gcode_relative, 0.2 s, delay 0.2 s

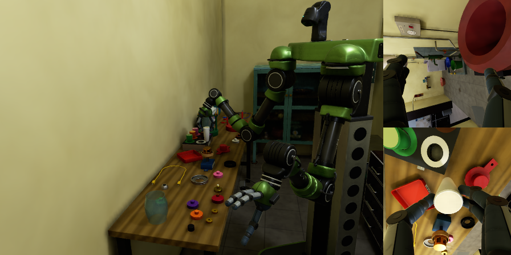R 402 -597 164, -1 1 -100, -100 2 1, 36, tips 0 -27 145, 12 26 147, -12 27 147. L 586 511 231, 82 47 -33, -29 -17 -94, 126, tips 0 75 145, 12 -74 147, -12 -74 147. Base. Camera 815 1122 690, -17 -94 -28, -98 19 -5

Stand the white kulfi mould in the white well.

T1 G91 G1 X4.9 Y-16.1 Z-1.0 A0.0 B-0.2 C0.4 S21.3
T2 G91 G1 X0.0 Y-0.4 Z0.2
